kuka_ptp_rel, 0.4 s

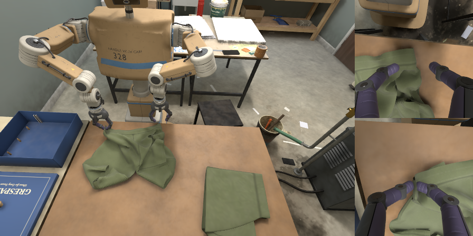R joints 102 11 -122 102 -58 5 89, 363 -141 862, 0 1 -100, 0 100 1, 0, tips 0 -7 143, 0 9 143. L joints 99 17 -114 120 -68 -3 109, 297 155 874, 0 0 -100, -14 99 0, 51, tips 0 34 146, 0 -33 146. Torso joints 514. Base. Camera 936 232 1630, -66 2 -75, -2 100 4

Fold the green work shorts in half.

R: PTP_REL {A1 0.20, A2 0.06, A3 0.10, A4 0.19, A5 -0.10, A6 0.10, A7 0.11}
L: PTP_REL {A1 -4.08, A2 -2.01, A3 -2.92, A4 -4.04, A5 2.60, A6 -3.66, A7 1.62}
L: GRIP(51.4)
L: SET_thumb({thumb_x 0.0, thumb_y 0.0, thumb_z 0.5})
L: SET_index({index_x 0.0, index_y -0.3, index_z 0.5})
SET_torso({t1 -1.3})
